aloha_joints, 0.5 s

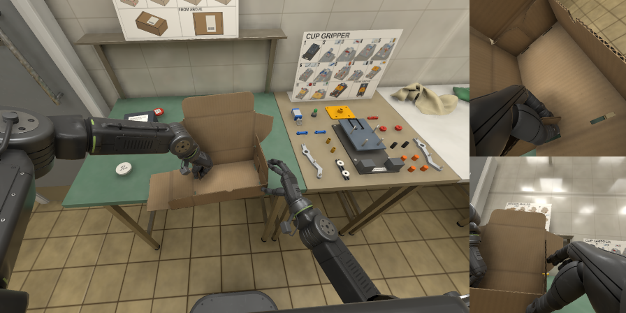R joints -21 22 -12 119 129 -1 -79, 447 -127 937, 65 62 -44, 68 -21 70, 72, tips 12 0 106, 17 82 106, 3 87 106, -11 83 102, -23 83 89. L joints 90 26 -122 86 91 -40 -10, 517 89 865, -5 33 -94, -34 88 33, 0, tips 14 -30 104, 17 -41 105, 4 -42 104, -10 -41 102, -23 -39 92. Torso joints 772. Base. Camera 124 -8 1438, 64 -4 -77, -7 -100 0
[1.568, 0.452, -2.124, 1.507, 1.595, -0.702, -0.182, 0.00, 0.014, -0.030, 0.104, 0.017, -0.041, 0.105, 0.004, -0.042, 0.104, -0.010, -0.041, 0.102, -0.023, -0.039, 0.092, -0.358, 0.380, -0.209, 2.073, 2.251, -0.024, -1.385, 0.89, 0.012, 0.000, 0.106, 0.017, 0.082, 0.106, 0.003, 0.087, 0.106, -0.011, 0.083, 0.102, -0.023, 0.083, 0.089, 0.772, 0.000, 0.000, 0.000]

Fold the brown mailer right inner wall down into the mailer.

[1.544, 0.437, -2.128, 1.467, 1.622, -0.723, -0.218, 0.00, 0.014, -0.047, 0.099, 0.017, -0.034, 0.102, 0.004, -0.041, 0.104, -0.010, -0.041, 0.102, -0.023, -0.040, 0.092, -0.305, 0.466, -0.247, 2.053, 2.153, -0.129, -1.436, 0.83, 0.013, 0.004, 0.106, 0.018, 0.083, 0.106, 0.003, 0.085, 0.105, -0.011, 0.082, 0.102, -0.023, 0.083, 0.089, 0.771, 0.000, 0.000, 0.000]
